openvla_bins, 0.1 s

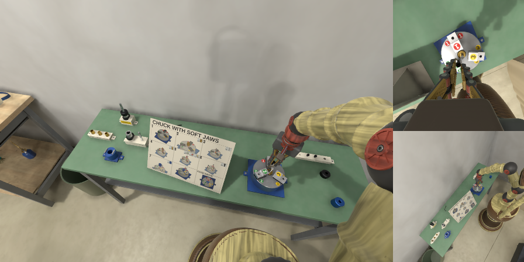R 352 138 802, 1 58 81, 80 49 -36, 11. Base. Camera 922, 0 -59 -81

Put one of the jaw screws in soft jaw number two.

117 138 132 128 128 128 0 128 128 128
